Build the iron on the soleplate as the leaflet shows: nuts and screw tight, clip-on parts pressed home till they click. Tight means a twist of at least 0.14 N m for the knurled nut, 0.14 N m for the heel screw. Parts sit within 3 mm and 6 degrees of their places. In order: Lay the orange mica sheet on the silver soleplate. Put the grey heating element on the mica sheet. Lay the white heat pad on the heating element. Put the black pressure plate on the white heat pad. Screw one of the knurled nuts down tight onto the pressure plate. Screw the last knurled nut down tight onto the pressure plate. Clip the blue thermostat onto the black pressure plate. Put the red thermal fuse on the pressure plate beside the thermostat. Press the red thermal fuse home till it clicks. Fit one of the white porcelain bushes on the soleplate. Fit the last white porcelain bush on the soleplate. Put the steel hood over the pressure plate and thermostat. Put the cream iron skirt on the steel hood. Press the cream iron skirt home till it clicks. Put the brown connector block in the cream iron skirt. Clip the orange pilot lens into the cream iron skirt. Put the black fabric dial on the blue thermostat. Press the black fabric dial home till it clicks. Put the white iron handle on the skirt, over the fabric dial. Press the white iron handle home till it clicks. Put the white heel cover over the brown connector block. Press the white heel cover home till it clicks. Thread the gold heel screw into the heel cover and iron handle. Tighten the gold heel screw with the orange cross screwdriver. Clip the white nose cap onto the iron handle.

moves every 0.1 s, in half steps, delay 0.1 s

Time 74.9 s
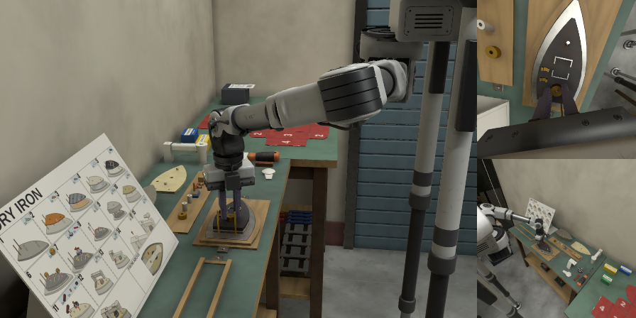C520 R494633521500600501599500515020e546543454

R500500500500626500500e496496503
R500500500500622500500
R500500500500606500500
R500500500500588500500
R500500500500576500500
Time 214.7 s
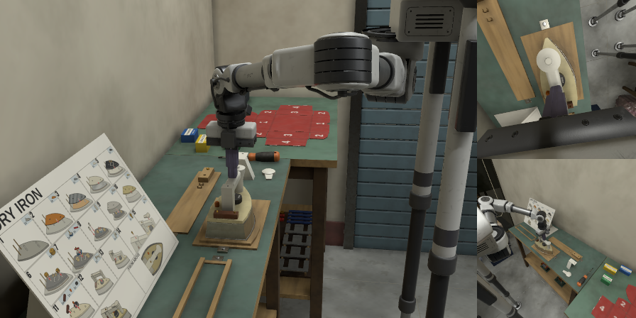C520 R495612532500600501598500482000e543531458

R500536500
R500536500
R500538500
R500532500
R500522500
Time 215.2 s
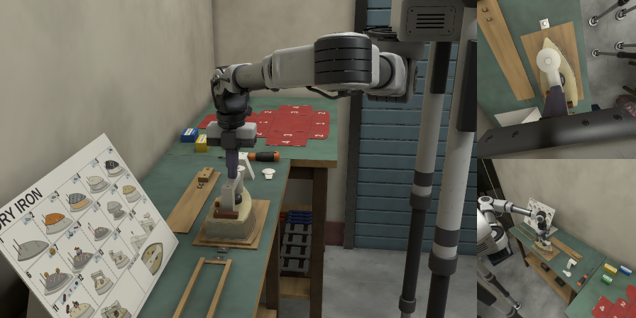C520 R495612531500600500598500482000e543531458

R500510500
R500500500
R500494502
hold
R500496500
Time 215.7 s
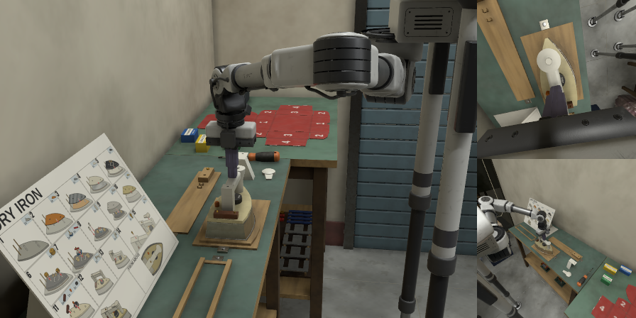C520 R495611532501600501598500482000e543531458

hold
hold
hold
R500484514
R502472532500500500540
R503480564500500500540
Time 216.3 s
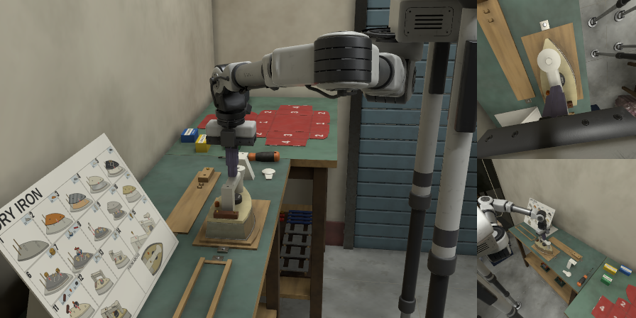C520 R495610532500600501598500482000e543530458

R506500592500500500540
R507512612500500500540
R508516616500500500529
R508516614
R508518614
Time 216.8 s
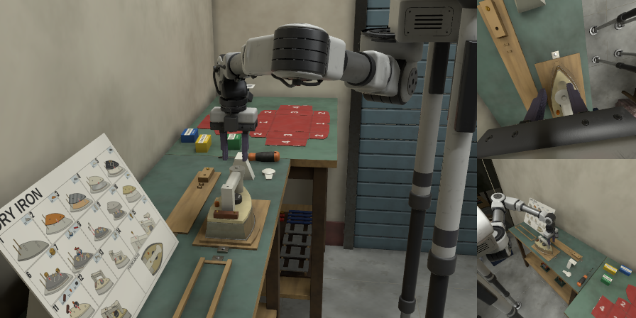C520 R497609555500600500598500482046e525529472

R506516617502498500500
R508516616
R508516614
R507516612
R507516608
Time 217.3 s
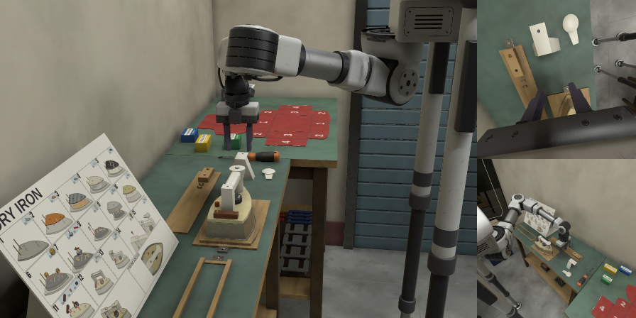C520 R499613585501600500599499483047e506531497

R507518600
R506526580
R504534558
R501532530
R500526510
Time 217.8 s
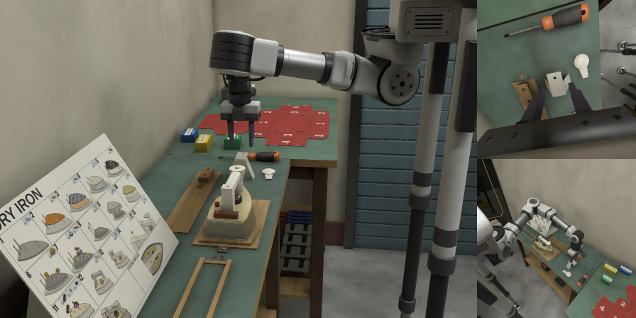C520 R500619607501600500599499483047e497537520

R500514502
hold
hold
hold
hold
R500516498
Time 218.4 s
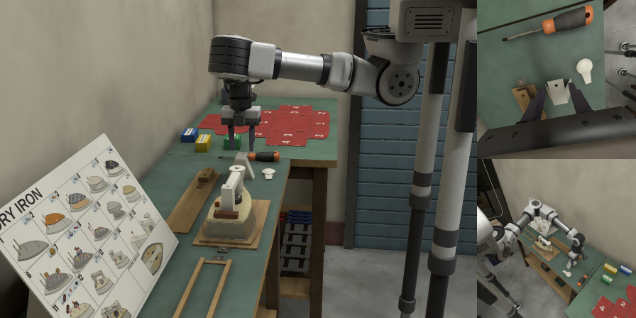C520 R500623609501600501599500483047e496539522

R500528500498500500500
R500530500
R502520500
R502512498
hold
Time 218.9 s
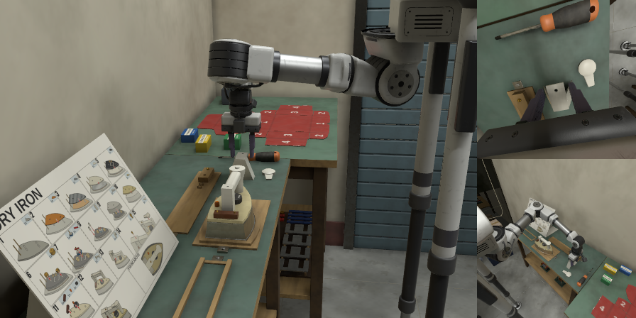C520 R501628609500600500599500483047e496541523

hold
R500500500500500500475
hold
hold
hold
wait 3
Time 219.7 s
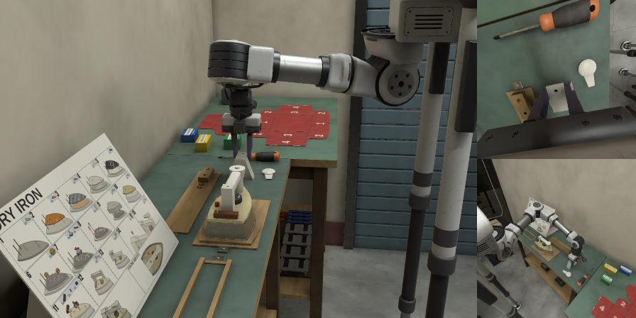C520 R501629609500600500599500483030e496541523

hold
R500474500
R500446500500500500492
R500414500
R499398496
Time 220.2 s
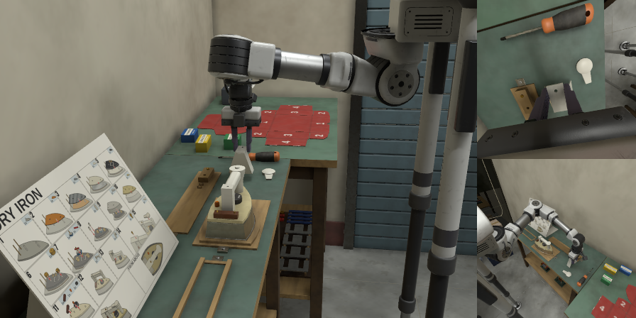C520 R501622609500600500599500483028e496539522

R497394472
R494406444
R492430416
R491452398
R490472386
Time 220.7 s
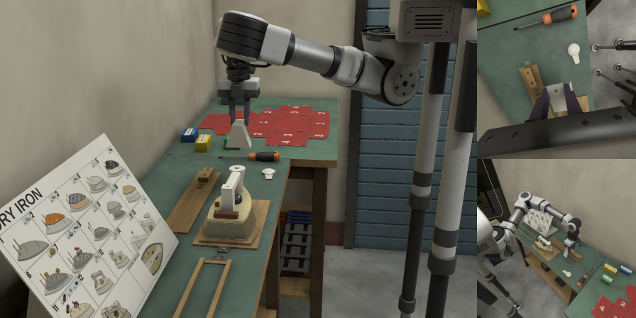C520 R499599596500600500599500483028e503526509

R490484382
R490492382
R489494380
R489494380
R489496380
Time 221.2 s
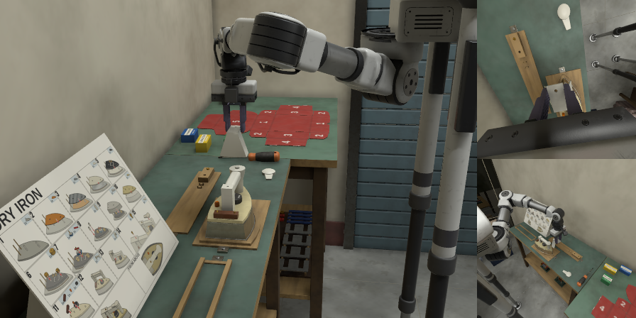C520 R497595566500600501599500483028e518525482

R490496382
R490494382
R489494380
R490494382
R491498390
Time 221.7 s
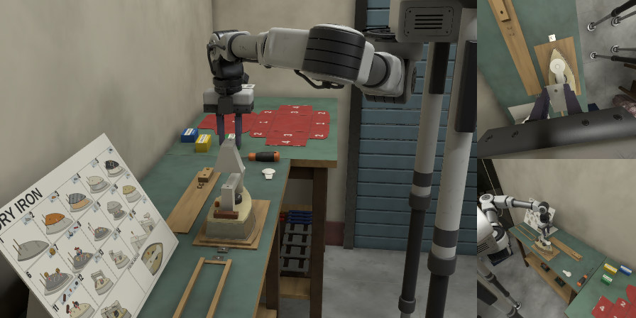C520 R494594535500600501599500483028e540528461

R491504402498502500500
R494522430
R496542456
R499556482
R499558494
